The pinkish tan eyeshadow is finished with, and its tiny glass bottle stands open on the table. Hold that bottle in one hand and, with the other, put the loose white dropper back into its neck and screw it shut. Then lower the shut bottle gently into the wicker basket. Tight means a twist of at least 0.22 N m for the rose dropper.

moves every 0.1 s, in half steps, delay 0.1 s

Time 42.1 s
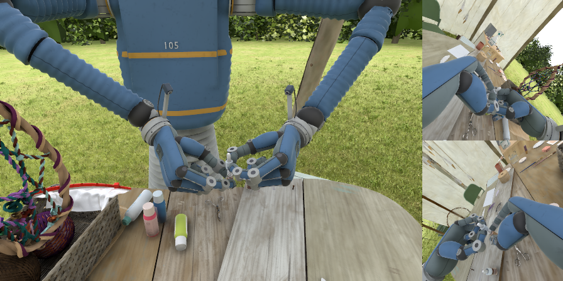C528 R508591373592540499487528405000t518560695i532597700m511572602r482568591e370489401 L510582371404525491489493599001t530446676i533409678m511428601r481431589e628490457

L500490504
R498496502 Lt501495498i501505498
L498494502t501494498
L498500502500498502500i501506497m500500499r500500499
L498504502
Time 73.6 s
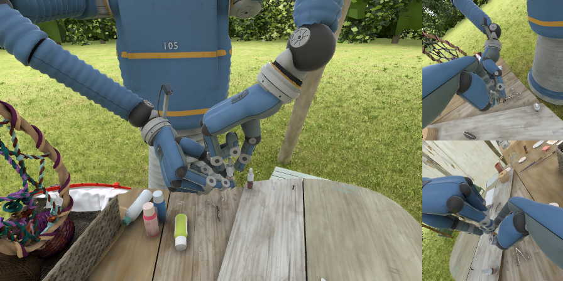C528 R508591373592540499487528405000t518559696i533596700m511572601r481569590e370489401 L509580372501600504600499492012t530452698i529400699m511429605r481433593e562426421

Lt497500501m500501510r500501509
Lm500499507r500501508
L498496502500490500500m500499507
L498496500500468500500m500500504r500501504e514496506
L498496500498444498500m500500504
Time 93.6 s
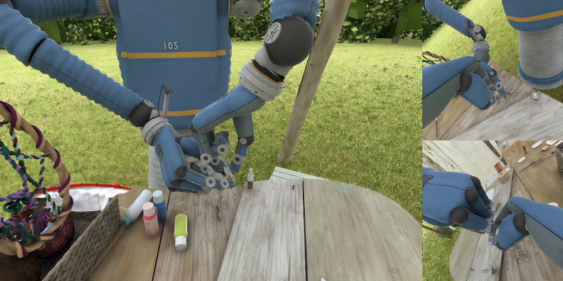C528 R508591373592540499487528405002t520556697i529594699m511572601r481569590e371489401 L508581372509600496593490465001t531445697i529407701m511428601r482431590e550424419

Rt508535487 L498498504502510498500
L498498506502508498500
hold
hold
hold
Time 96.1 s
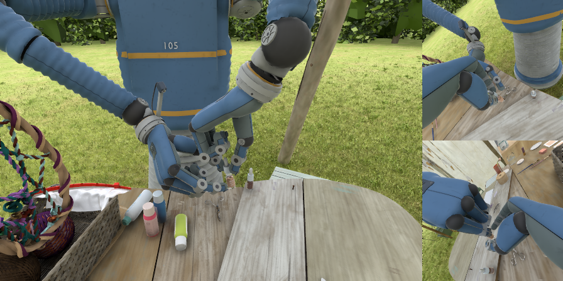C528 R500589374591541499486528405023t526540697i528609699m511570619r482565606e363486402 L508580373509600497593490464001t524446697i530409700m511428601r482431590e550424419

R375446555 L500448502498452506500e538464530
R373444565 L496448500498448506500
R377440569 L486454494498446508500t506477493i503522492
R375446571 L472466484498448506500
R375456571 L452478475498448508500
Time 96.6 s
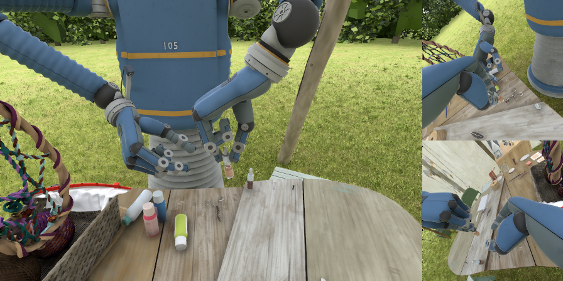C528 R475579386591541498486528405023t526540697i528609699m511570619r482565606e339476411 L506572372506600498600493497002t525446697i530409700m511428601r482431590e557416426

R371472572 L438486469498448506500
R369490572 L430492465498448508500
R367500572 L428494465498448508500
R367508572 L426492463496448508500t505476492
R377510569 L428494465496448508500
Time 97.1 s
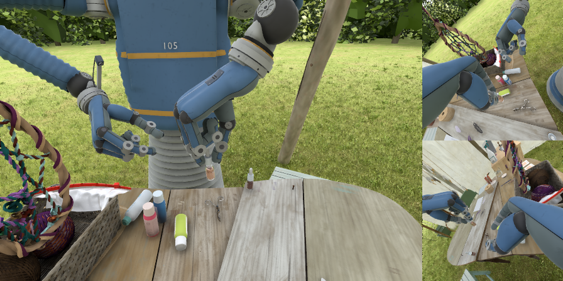C528 R450576399591541498486528405023t526541697i528609699m511570619r482565606e312475429 L493570365503600500595497532002t526446697i530409700m511428601r482431590e558416426

R395510561 L428492465496448508500
R425508545 L428494465494448508500
R458504528 L428494463494448508500
L430494465496448508500e560584469
L430492463496448510500e558596465
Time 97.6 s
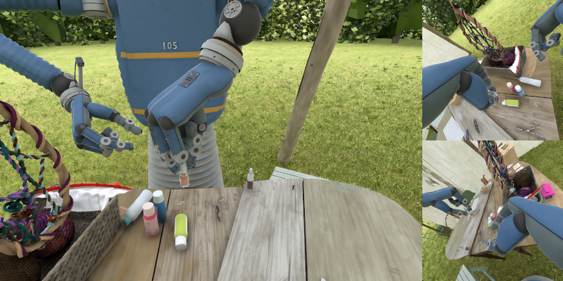C528 R435578407592540499487528405023t526541697i528609699m511570619r482565606e297476446 L479570358500600499577501563002t526446697i530409700m511428601r482431590e562422423

L430492463496448510500
L430492465494448510500
L426492463494448510500
L426492463494448510500
L426492463494448508500
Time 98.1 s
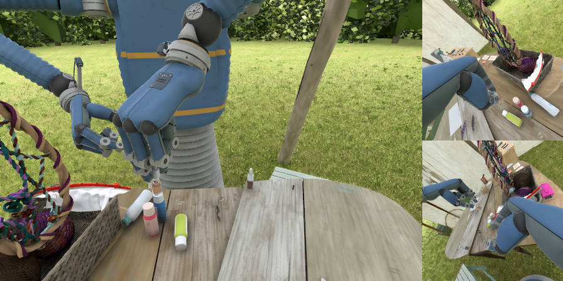C528 R435578407592540499487528405023t526541697i528609699m511570619r482565606e297476446 L465569350497600497550504587002t526446697i530409700m511428601r482431590e565437416

L426492463494448508500e426552459
L418496467496450508500e408548461
L406502473496454508500e392550461
L390512485496464506500e376548465
L372524500e368552468
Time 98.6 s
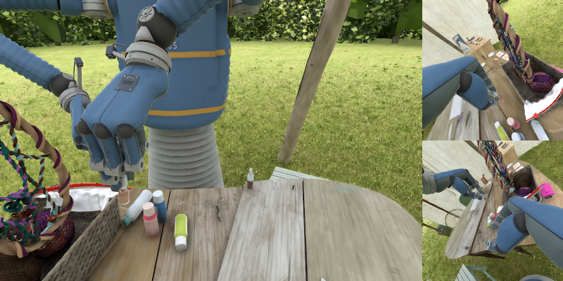C528 R435578407592540499487528405023t526541697i528609699m511570619r482565606e297476446 L449569344494600494519507598002t526446697i530409700m511428601r482431590e549444410

L370530510e370552474
L382530517e386552481
L412522515
L448512511496500502500
hold
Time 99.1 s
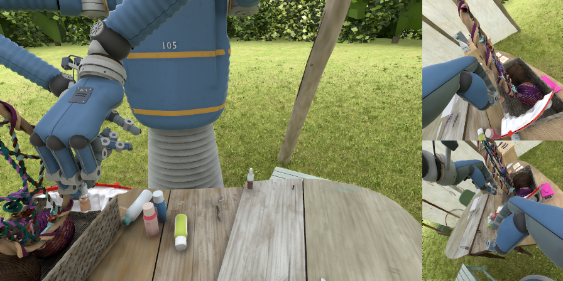C528 R435578407592540499487528405023t526541697i528609699m511570619r482565606e297476445 L428575345495600493514507599002t526446697i530409700m511428601r482431590e529451406

hold
hold
hold
hold
L500496502
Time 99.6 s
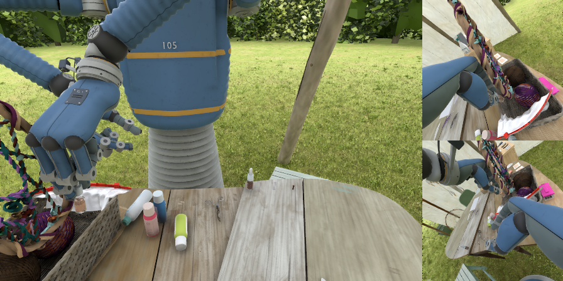C528 R435578407592540499487528405023t526541697i528609699m511570619r482565606e297476445 L427575346494599492514509599002t526446697i530409700m511428601r482431590e528452406

hold
R504496502 L504496502
R506496502 L504496502
hold
hold
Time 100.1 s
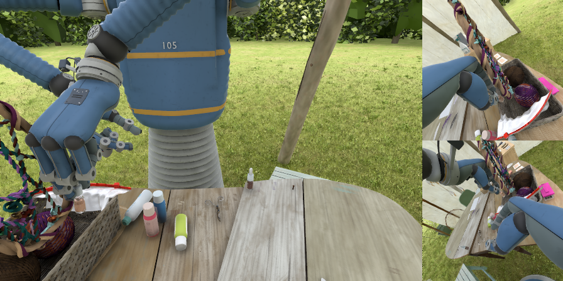C528 R435578407592540499487528405023t526541697i528609699m511570619r482565606e298476445 L427575345494599492514509599002t526446697i530409700m511428601r482431590e529452406

hold
hold
L498516504
L494540504
L494574504
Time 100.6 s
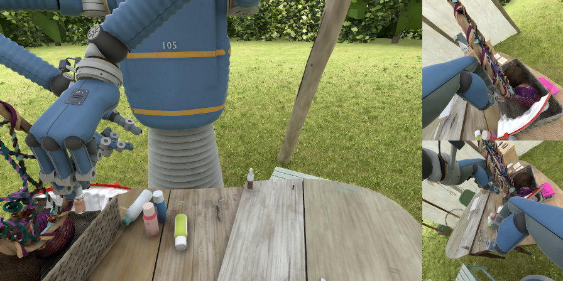C528 R436578407592540499487528405023t526541697i528609699m511570619r482565606e298476445 L427577346494600492514508599002t526446697i530409700m511428601r482431590e528453406

L494596504e472584486
R502498502 L498604502
L500602504
L502588504
L504572504
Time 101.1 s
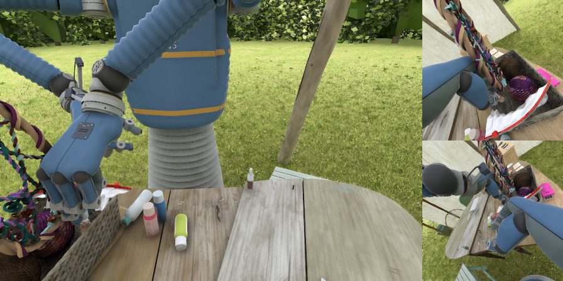C528 R436578407592540499487528405023t526541697i528609699m511570619r482565606e298476445 L426596346494600493514508599002t526446697i530409700m511428601r482431590e523467404

L504552502
L502536502
L502520502
hold
Lt502477493i504524491
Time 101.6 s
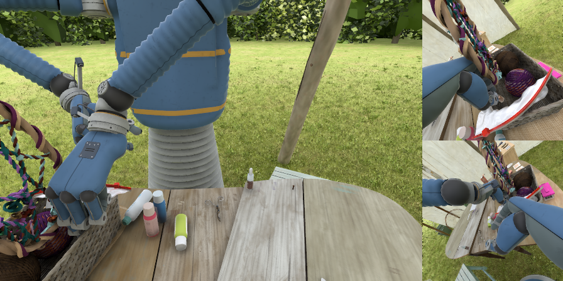C528 R436578407592540499487528405023t526541697i528609699m511570619r482565606e298476445 L426604346494599492514509599002t526446697i530409700m511428601r482431590e522473404

hold
hold
hold
hold
L504498504
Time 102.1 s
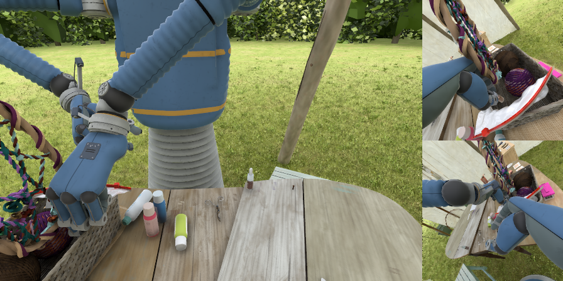C528 R436578407592540499487528405023t526541697i528609699m511570619r482565606e298476445 L426604346494599492514509599002t525446697i530409700m511428601r482431590e522473404

hold
hold
hold
L502496502
hold
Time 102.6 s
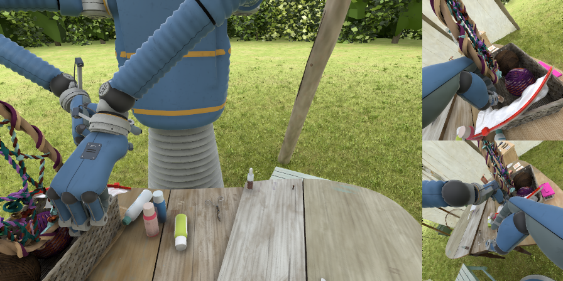C528 R436578407592540499487528405023t526541697i528609699m511570619r482565606e298476445 L426604346494599492514509599002t525446697i530409700m511428601r482431590e522473404

hold
L502498502
L502502502
L502506502
L502508502
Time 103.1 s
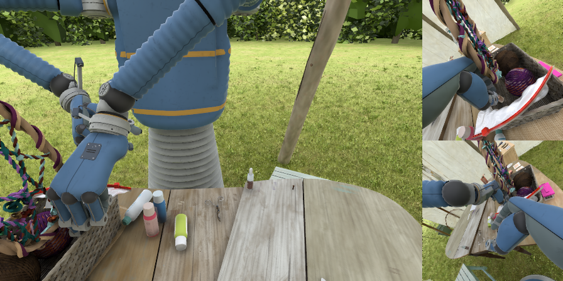C528 R436578407592540499487528405023t526541697i528609699m511570619r482565606e298476445 L426605346494599492514509599002t525446697i530409700m511428601r482431590e522473404

L502508502
L502508502
L502508502
L502510502e496522500
L502496502e496510500
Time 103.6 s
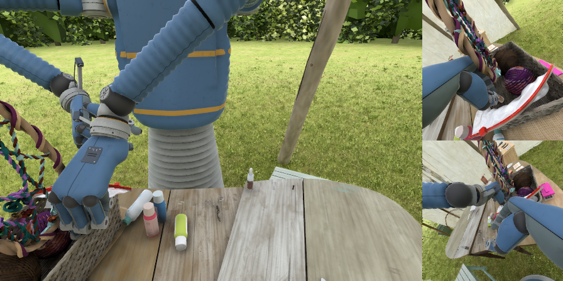C528 R436578407592540499487528405023t526541697i528609699m511570619r482565606e298476445 L426607345494599492514509599002t525446697i530409700m511429601r482431590e521475404

Le496506500
hold
hold
hold
hold
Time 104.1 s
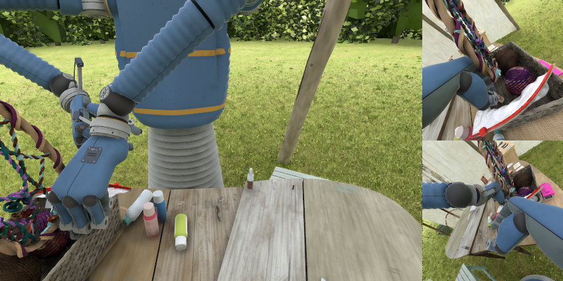C528 R436578407592540499487528405023t526541697i528609699m511570619r482565606e298476445 L426607345494599492514509599002t525446697i530409700m511429601r482431590e521475404

Lm500499500
L502498504t503481494i503519493m500500502r500501502
Lt502492498i501505497m500501507r500502507
Lt501503500i499492499m500500511r500506512
Lt501506501i499489500m499501515r500504511
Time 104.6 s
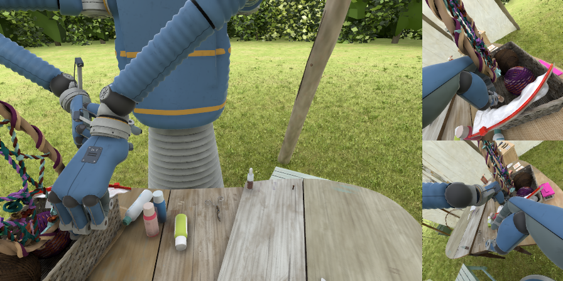C528 R436578407592540499487528405023t526541697i528609699m511570619r482565606e298476445 L426607346494599492514509599003t526446697i529406700m511429608r482434597e522475404

Lt501507501i499490501m499500512r500501509
Li499494501m500501509r500499505
Lt500501500i499499500m500500507
L502498502m500499506
Li500501500
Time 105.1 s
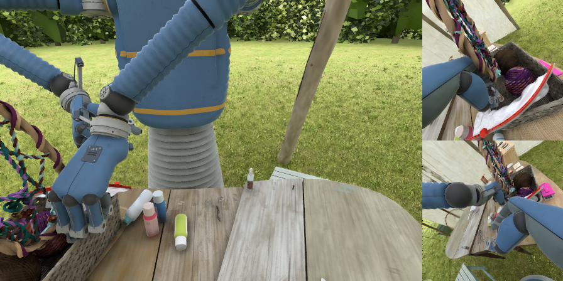C528 R436578407592540499487528405023t526541697i528609699m511570619r482565606e298476445 L426606346494599492514509599012t527452698i528397700m511431620r482435606e521474404

Li500501500
hold
Lm499499502
hold
hold
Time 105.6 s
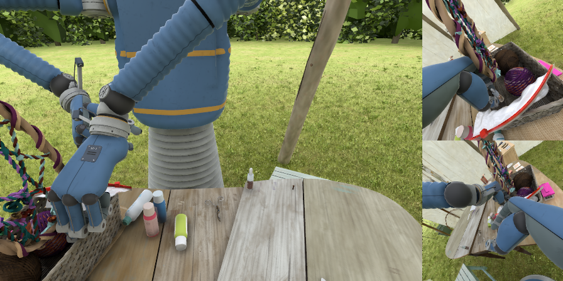C528 R436578407592540499487528405023t526541697i528609699m511570619r482565606e298476445 L426606346494599492514509599012t526452698i528398700m510430621r482435606e521474404

L504486502m500499501
L506464504
L508428506
L510394506m500500499
L518374502m500501498e530410508
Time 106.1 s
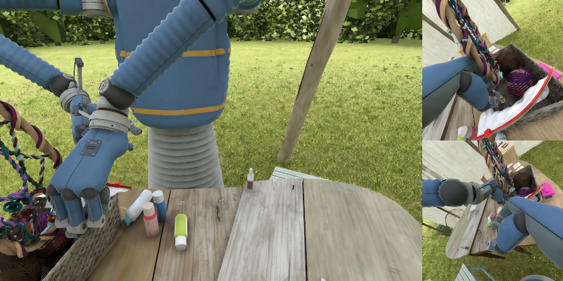C528 R436578407592540500487528405023t526541697i528609699m511570619r482565606e298476445 L427599346493599491514509599013t526452698i528398700m510429622r482435606e523468404

L530366494e540406512
L554374489e558412515
L576388485e572418517
L586408487e574432517
L580428489e570446517
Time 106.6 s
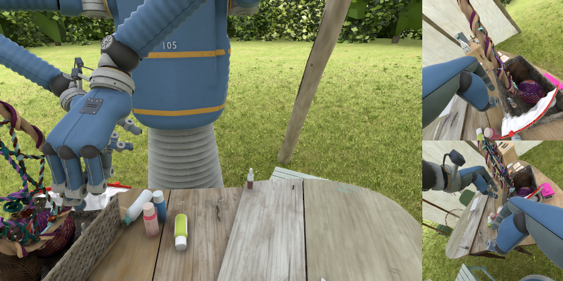C528 R436578407592540499487528405023t526541697i528609699m511570619r482565606e298476445 L436576344493599491514510599012t526452698i528399700m510430620r482435606e536450407

L558450495
hold
hold
hold
hold
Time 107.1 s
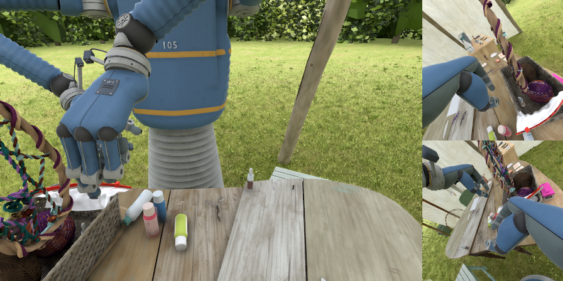C528 R435578407592540499487528405023t526541697i528609699m511570619r482565606e298476445 L443570343493599492514509599012t526452698i528399700m510430620r482435606e542445408

hold
Li500499500
hold
hold
hold
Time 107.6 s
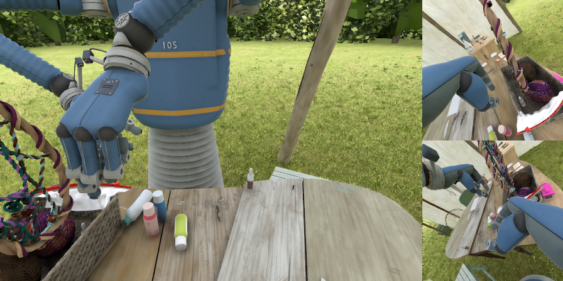C528 R436578407592540499487528405023t526541697i528609699m511570619r482565606e298476445 L443570343494599492514509599012t526452698i529398700m510430620r482435606e542445409

hold
hold
hold
Li501500500
hold
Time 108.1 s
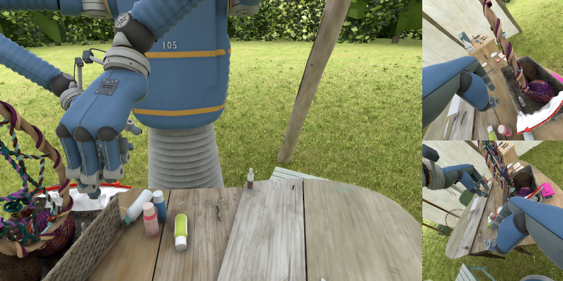C528 R436578407592540499487528405023t526541697i528609699m511570619r482565606e298476445 L443570343494599492514509599012t526452698i529398700m510430620r482435606e542445408

hold
hold
Li499500500
hold
hold
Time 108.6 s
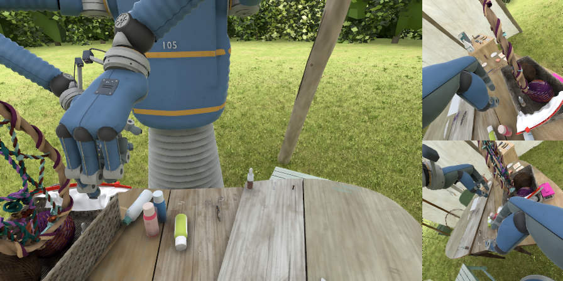C528 R436578407592540499487528405023t526541697i528609699m511570619r482565606e298476445 L443570343494599492514509599012t526452698i529398700m510430620r482435606e542445408

done
